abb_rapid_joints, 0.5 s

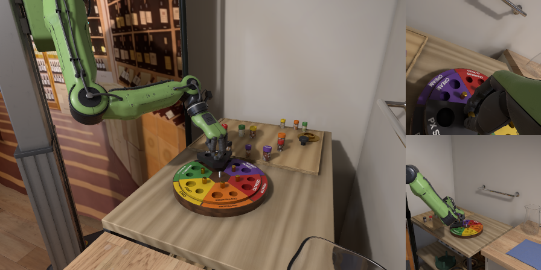R joints -5 35 103 -88 84, 407 -439 78, 5 3 -100, 23 -97 -2, 3, tips 15 36 125, 25 55 126, 6 54 125, -10 44 55. Torso joints 889. Base. Camera 52 -1063 444, 41 83 -38, 89 -45 -2
MoveAbsJ [-5.2,35.4,102.8,-88.5,84.1], vmax, fine, tool0;
g_MoveTo 3.3;
Set_thumb [15.4,36.4,124.7];
Set_index [25.2,55.1,126.0];
Set_middle [6.4,54.2,124.9];
Set_ring [-9.8,43.7,55.4];
Set_torso [888.5];
Set_base [0.0,0.0,0.0];

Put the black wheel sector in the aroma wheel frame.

MoveAbsJ [-5.2,35.1,102.1,-87.8,84.0], vmax, fine, tool0;
g_MoveTo 0.0;
Set_thumb [19.1,46.3,121.7];
Set_index [22.1,46.8,122.7];
Set_middle [6.4,53.0,124.7];
Set_ring [-9.8,43.0,55.5];
